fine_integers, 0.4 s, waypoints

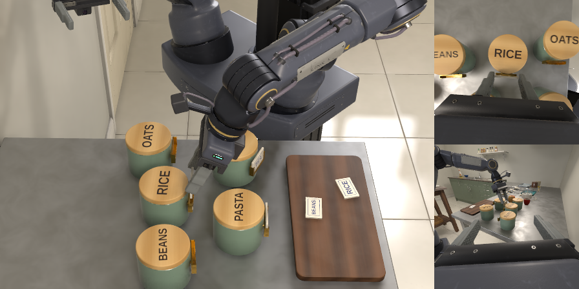R 411 -76 201, 28 95 -11, 96 -27 10, 110. L 514 323 101, 28 -30 -91, -73 -68 0, 49. Camera 1056 937 903, -52 -53 -67, -72 70 0
41105,-7626,20146,-14652,-12215,-14178,11000,51366,32306,10144,26760,-11591,5713,4868

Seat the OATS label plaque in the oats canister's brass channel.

41068,-7697,20187,-14645,-12221,-14194,11000,48030,28376,14003,26760,-11606,5802,3912
